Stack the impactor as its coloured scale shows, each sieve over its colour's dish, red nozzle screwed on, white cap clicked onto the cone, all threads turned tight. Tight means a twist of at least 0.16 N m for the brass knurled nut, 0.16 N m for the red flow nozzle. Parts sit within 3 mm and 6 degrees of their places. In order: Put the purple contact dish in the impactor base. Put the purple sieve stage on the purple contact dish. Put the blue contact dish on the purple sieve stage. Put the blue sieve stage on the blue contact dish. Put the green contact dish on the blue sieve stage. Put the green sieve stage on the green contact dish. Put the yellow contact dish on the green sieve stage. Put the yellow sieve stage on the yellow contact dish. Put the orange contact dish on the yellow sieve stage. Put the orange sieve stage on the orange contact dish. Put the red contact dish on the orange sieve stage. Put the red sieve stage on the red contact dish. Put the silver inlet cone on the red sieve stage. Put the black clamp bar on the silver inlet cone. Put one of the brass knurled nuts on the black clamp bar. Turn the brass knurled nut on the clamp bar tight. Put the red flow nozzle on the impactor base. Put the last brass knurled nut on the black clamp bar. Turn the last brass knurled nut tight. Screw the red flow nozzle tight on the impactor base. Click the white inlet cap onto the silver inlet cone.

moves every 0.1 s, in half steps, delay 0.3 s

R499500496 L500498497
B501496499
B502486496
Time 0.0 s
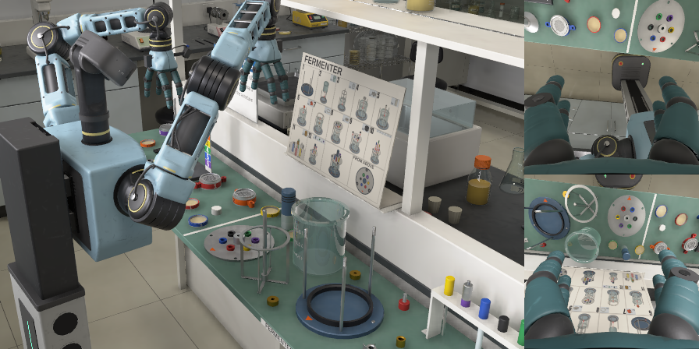C524 R500616638500600500441500580112t519434631i519566631m481566631r481434631e474592573 L432632679500600500559500419112t519566631i519434631m481434631r481566631e357594679

B503473493
L506498489 B505459490
B507449487
B508441485
B507438484
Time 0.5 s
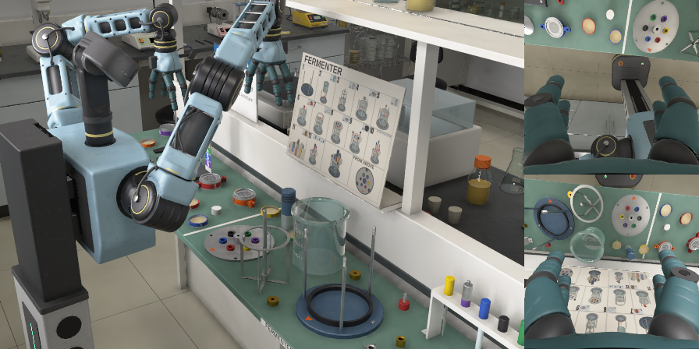C524 R505616632500600499442500581112t519434631i519566631m481566631r481434631e477592568 L437632674500600499558499419112t519566631i519434631m481434631r481566631e362594676

B507437484
B507441484
B507447486
B506457488
B504468492
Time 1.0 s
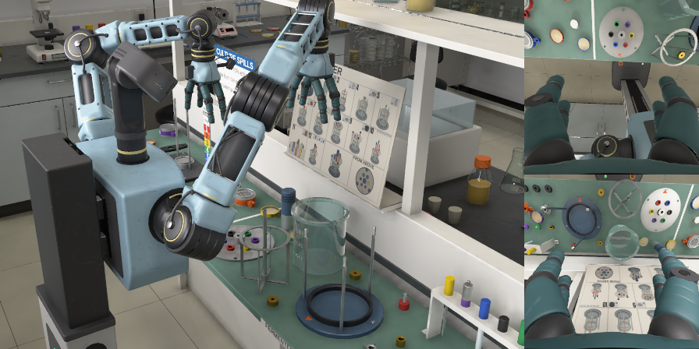C524 R530616601500600500446500584112t519434631i519566631m481566631r481434631e497592541 L465632647500600500553500415112t519566631i519434631m481434631r481566631e388594655

B502482495
hold
hold
hold
hold
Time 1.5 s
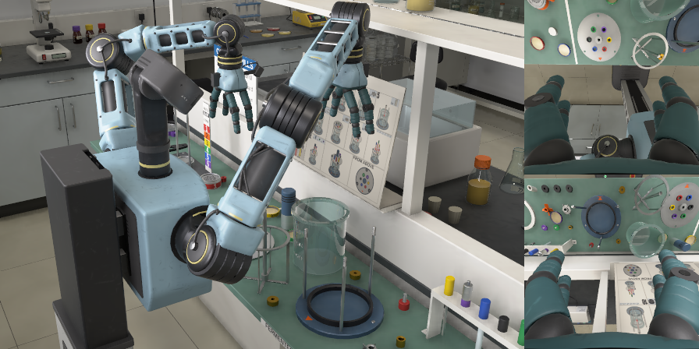C524 R544616583499600500449499586112t519434631i519566631m481566631r481434631e510592523 L480632630500600500551500414112t519566631i519434631m481434631r481566631e404594640

R506500492
hold
hold
hold
hold
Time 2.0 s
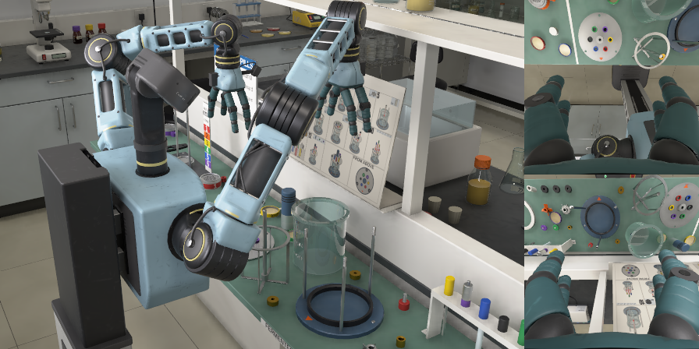C524 R543616584500600500449500586112t519434631i519566631m481566631r481434631e510592523 L479632632500600500551500414112t519566631i519434631m481434631r481566631e405594640

hold
hold
hold
R499496496 L499496496
R497486497e501488501 L497486497e503486500
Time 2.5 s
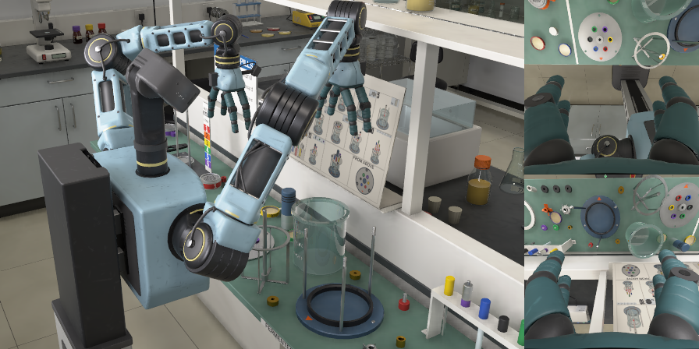C524 R543616585500600500449500586112t519434631i519566631m481566631r481434631e510592523 L479632632500600500551500414112t519566631i519434631m481434631r481566631e405594640

R497472497e501472501 L499470499e503470500
R499454496e501458504 L500452497e503454500
R499438496e501454510 L499438496e504446499
R499436496e500452511 L499436496e504444499
R500440497e500450508 L499440496e503444500
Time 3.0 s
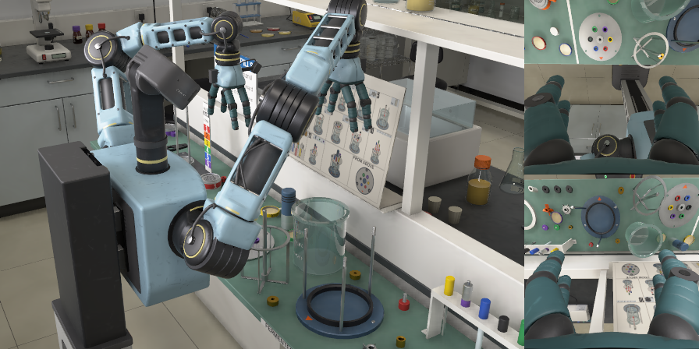C524 R543613585500600500449500586112t519434631i519566631m481566631r481434631e510591523 L479629632500600500551500414112t519566631i519434631m481434631r481566631e405593640

R500444497e500448506 L500442497e503444500
R500442497e501448504 L500442497e503444500
R499444496e503448503 L500444497e503444500
R499446496e501448501 L497446497e500446500
R499448496e501448501 L497448497e500446500
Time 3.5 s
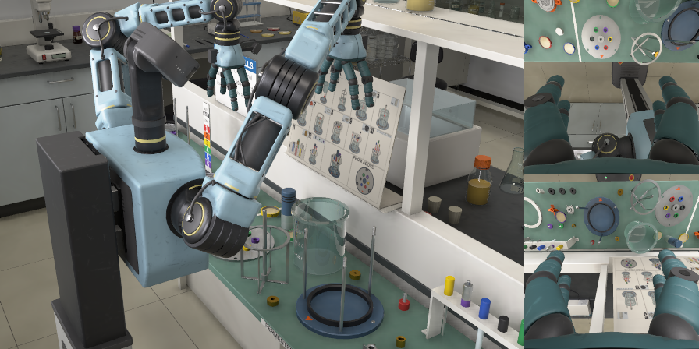C524 R543601585500600500449500586112t519434631i519566631m481566631r481434631e509580524 L479616632500600500551500414112t519566631i519434631m481434631r481566631e405581640

R497450497e501446499 L497450497e501448501
R497460497e503444492 L500460497e501450504
Re503462492 L500474497e501466504
hold
R499496496
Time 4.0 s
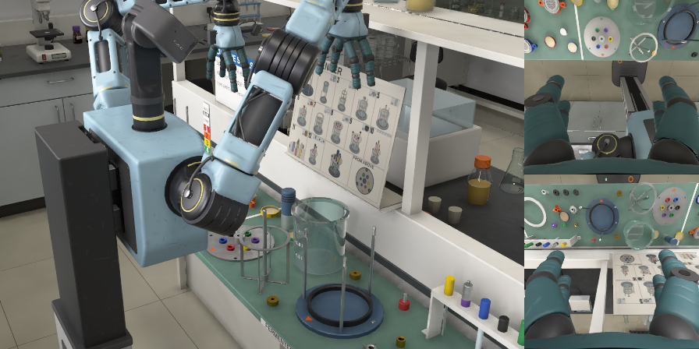C524 R543590585500600500449500586112t519434631i519566631m481566631r481434631e509569524 L479605632500600500551500414112t519566631i519434631m481434631r481566631e405570640

hold
hold
hold
hold
L497498500500496500500
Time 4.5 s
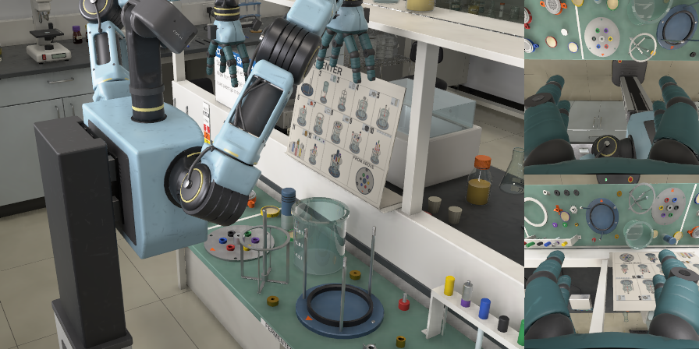C524 R543588585500600500449500586112t519434631i519566631m481566631r481434631e510564523 L479603632500600500551500414112t519566631i519434631m481434631r481566631e405566640

L492496511500488497500
L484494527501476496500
L472492545501460493500e463510500
L459492564500444489500e449516500
L446492579497428486500e435526500
L434498592496414484500e426538503
L424506599490402484500e421550506
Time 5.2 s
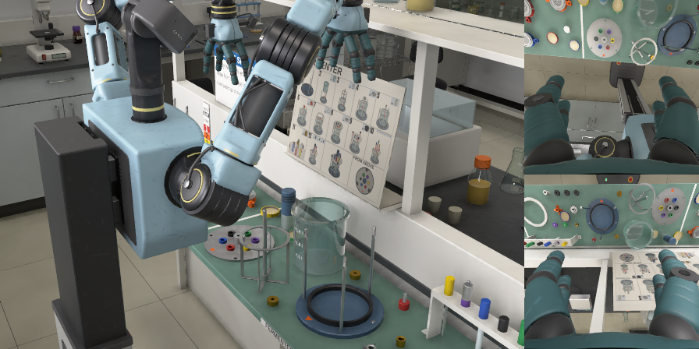C524 R543588584500600500449500586112t519434631i519566631m481566631r481434631e510564523 L477603636502600500560499420112t519566631i519434631m481434631r481566631e402567641

L417520601484394484500e418562509
R500500497 L414536598476390484500e419576513
L418556591470388487500e426590517
L429576579465388490500e438602523
L449592565459392496500e456608530
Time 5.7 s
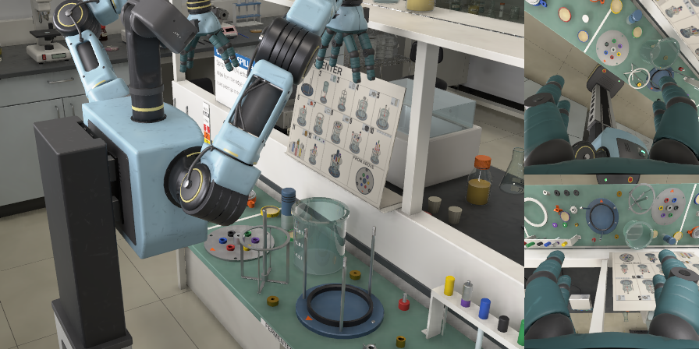C524 R542588585500600500449500586112t519434631i519566631m481566631r481434631e510564523 L464603655514599499594486470112t519566631i519434631m481434631r481566631e386576642

L473604547455398500500e473612535
L499610530453404507500e497606542
L524610513455412514500e518604549
L547604496460422520500e535592552
L562592483468430527500e552576555
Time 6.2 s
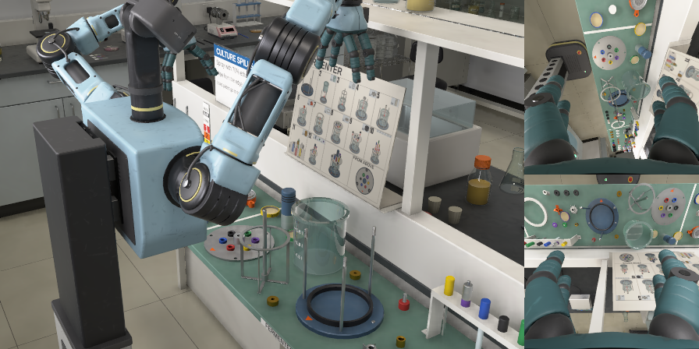C524 R542588585500600500449500586112t519434631i519566631m481566631r481434631e510564523 L451618671527596488585482549112t519566631i519434631m481434631r481566631e373597646

L572578473477438531500e564556552
L573564469486442534500e571536548
L571552469496446533500e572520541
L564540470504448533500e572510535
Re501494499 L554528474511452531500e565492528
